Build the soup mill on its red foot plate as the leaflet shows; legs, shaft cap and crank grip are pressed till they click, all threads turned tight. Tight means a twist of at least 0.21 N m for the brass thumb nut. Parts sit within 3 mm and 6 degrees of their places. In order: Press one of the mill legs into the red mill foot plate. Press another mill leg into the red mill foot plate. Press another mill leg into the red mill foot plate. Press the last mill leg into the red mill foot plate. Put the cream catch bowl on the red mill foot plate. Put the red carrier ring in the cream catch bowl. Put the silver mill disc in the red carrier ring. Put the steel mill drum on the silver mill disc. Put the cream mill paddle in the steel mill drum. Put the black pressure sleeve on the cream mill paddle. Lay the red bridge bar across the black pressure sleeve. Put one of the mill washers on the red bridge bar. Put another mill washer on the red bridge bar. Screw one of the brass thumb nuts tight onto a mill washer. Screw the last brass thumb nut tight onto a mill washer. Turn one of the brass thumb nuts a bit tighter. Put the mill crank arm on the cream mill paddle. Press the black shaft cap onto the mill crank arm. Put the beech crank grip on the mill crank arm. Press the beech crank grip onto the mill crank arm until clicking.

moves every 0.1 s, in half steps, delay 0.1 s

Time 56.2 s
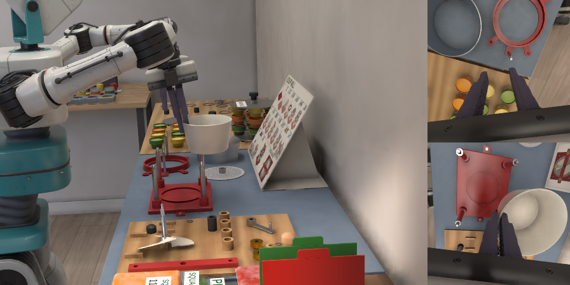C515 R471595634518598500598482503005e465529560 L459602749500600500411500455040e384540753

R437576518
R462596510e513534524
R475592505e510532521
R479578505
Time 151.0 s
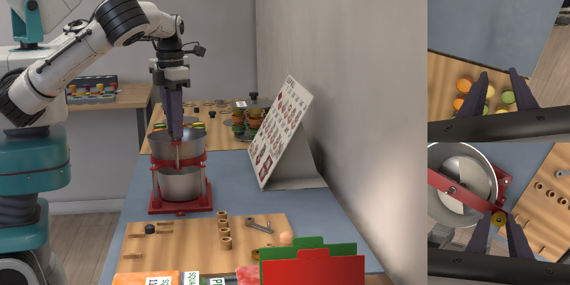C515 R471592614501600500522500402028e453513542 L459603749501600500411500455040e384538753

R500506500500612500500e481470511
R500506500500612500500
R500506500500604500500
R500506500500564500500
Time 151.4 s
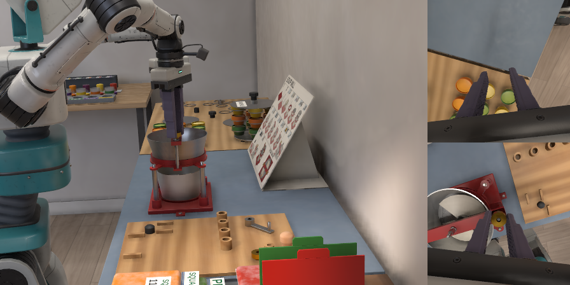C515 R471592614500600500450500413028e450508544 L459602749501600500411501455040e384538753

R500506500500524500500
hold
hold
R500500500
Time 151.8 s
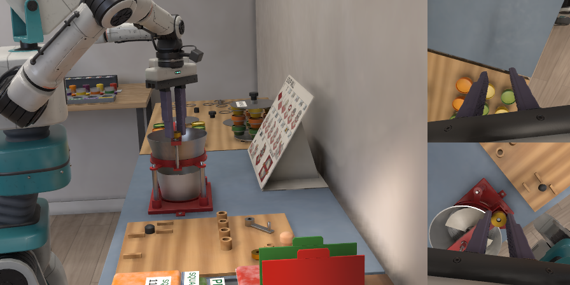C515 R471592614500600500427500431028e449506545 L459603749501600500411501455040e384538753

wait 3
R500500500500500500510
R500500500500500500509
hold
hold
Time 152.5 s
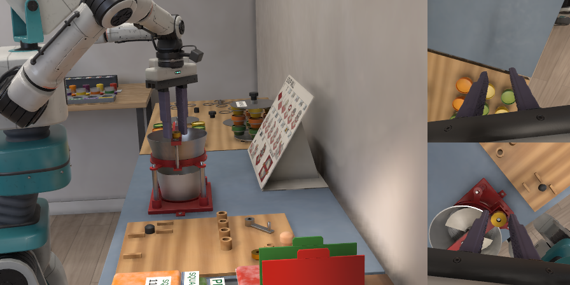C515 R471592614500600500427500431038e449506545 L459603749501600500411500455040e384538753

R500500500500496500500
R500500500500460500500
R500502500500416500500
R500502500500394500500
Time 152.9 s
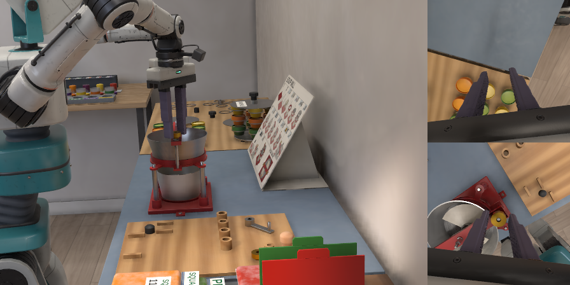C515 R471592614500600500444500417037e450507544 L459603749501600500411501455040e384538753

R500500500500388500500
R500500500500388500500e515526492
R500500500500388500500
R500500500500388500500
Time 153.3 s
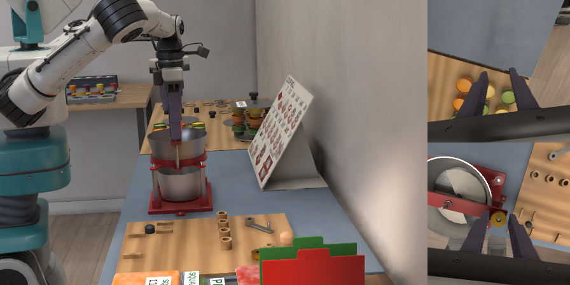C515 R471592614501600500525500403037e454514542 L459603749501600500411500455040e384538753

R500500500499386502500e515524496
R500500500499386502500
R500500500500388500500
R500502500500388500500e510522494
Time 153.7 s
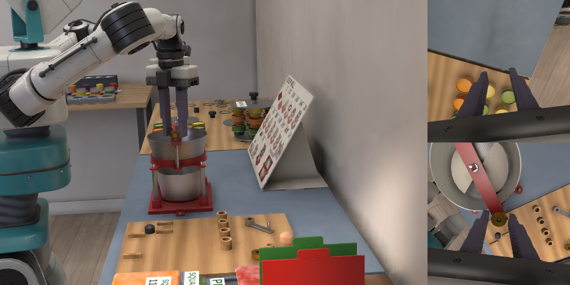C515 R471592614500600500594500467037e458521540 L459603749501600500411501455040e384537753

R500502500500388500500
R500500500500388500500
R500500500500388500500e510520498
R500500500500386500500
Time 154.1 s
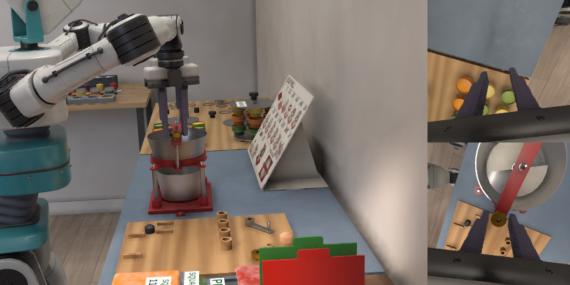C515 R471592614500600500592500540037e460525540 L459603749501600500411500455040e384538753

R499500502499386502500
R500502500499388502500e508520502
R500500500500388500500
R500498500500388500500
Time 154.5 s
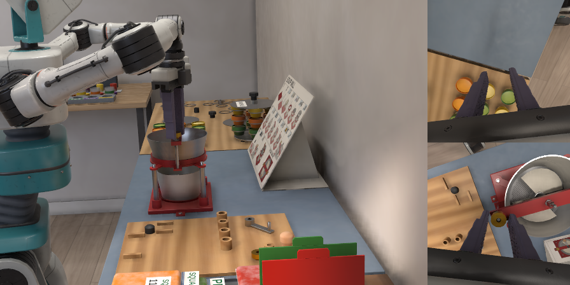C515 R471593614500600500529500596037e462530540 L459603749501600500411500455040e384537753

R500500500500390500463e506516501
R500502500500426500500
R500500500500472500500
hold
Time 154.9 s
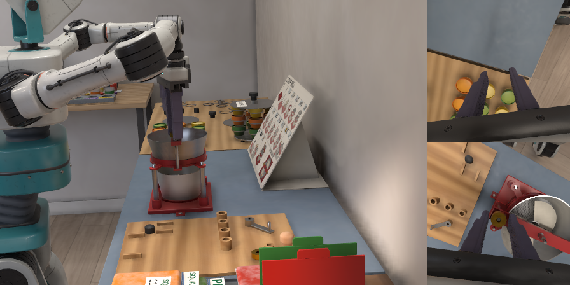C515 R471593614500600500465500594035e463533540 L459603749501600500411501455040e384537753

R500500500
R500500500500500500500
R500500500500502500500
R500500500500538500500
R500500500500584500500
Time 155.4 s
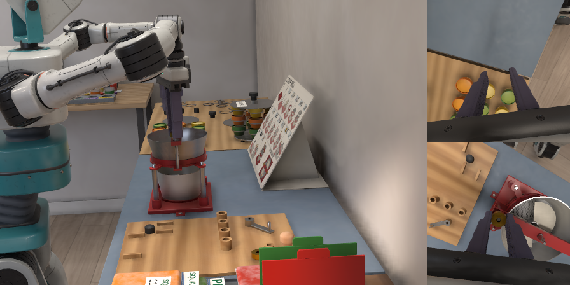C515 R471592614500600500465500594026e463533540 L459603749501600500411500455040e384537753

R500500500500608500500e491478500
R500500500500614500500
R500500500500614500500
R500500500500612500500e492478503
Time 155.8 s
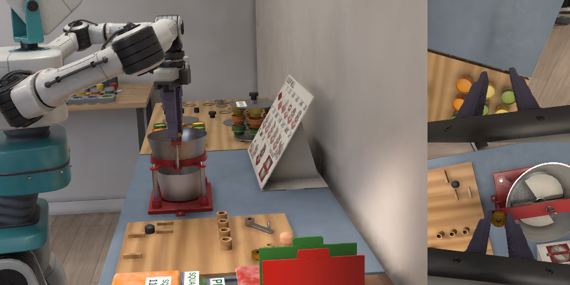C515 R471592614500600500537500593026e462530540 L459603749501600500411500455040e384538753

R500500500500612500500
R500500500500612500500
R500500500500614500500e490476502
R500500500500614500500
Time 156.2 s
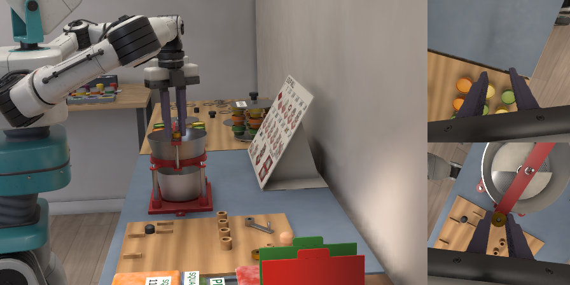C515 R471593614500600500595500532026e460526540 L459603749501600500411501455040e384538753

R500500500500612500500
R500500500500612500500e487474505
R500500500500612500500
R500500500500614500500
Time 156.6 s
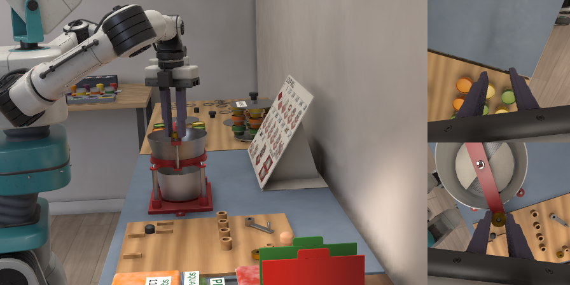C515 R471593614500600500580500440026e457519541 L459603749501600500411500455040e384537753

R500500500500614500500e486474506
R500500500500612500500
R500500500500612500500
R500500500500612500500e481470511
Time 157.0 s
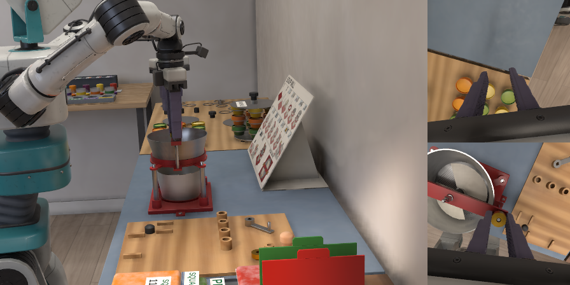C515 R471593614500600500517500401026e454514542 L459603749501600500411500455040e384537753

R500500500500614500500
R500500500500610500500
R500500500500574500500
R500500500500528500500
